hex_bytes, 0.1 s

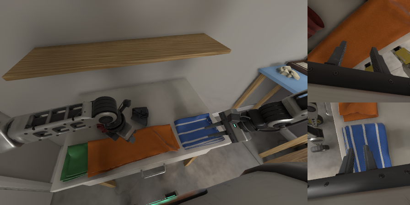R 238 431 216, -53 83 17, -23 -33 91, 22. L -115 448 201, 9 99 8, 84 -3 -54, 55. Base. Head -14 49. Camera 1345, 0 75 66, 100 0 0

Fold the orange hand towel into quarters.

7B18057C08187F0806CCC86387C80C81F7A775780F800800800800800
